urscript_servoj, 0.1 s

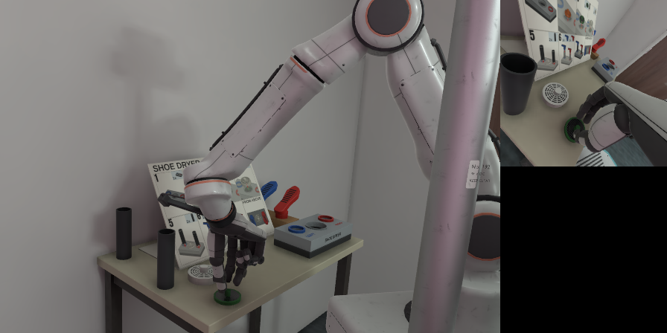R joints -63 23 119 -63 67 115, 385 340 48, 0 0 -100, 77 -64 0, 24, tips 22 44 177, 33 89 178, 9 89 178, -14 57 94, -30 56 84. Torso joints 465. Camera -451 497 481, 96 -22 -19, -22 -97 6
servoj([-1.0968, 0.3982, 2.0721, -1.0914, 1.1705, 2.0077])
rq_move(210)
set_thumb([0.022, 0.044, 0.177])
set_index([0.033, 0.089, 0.178])
set_middle([0.009, 0.089, 0.178])
set_ring([-0.014, 0.057, 0.094])
set_little([-0.030, 0.056, 0.084])
set_torso([0.465])

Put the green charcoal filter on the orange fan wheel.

servoj([-1.0975, 0.4075, 2.0736, -1.0929, 1.1607, 2.0205])
rq_move(209)
set_middle([0.009, 0.090, 0.178])
set_ring([-0.014, 0.057, 0.093])
set_little([-0.030, 0.055, 0.084])
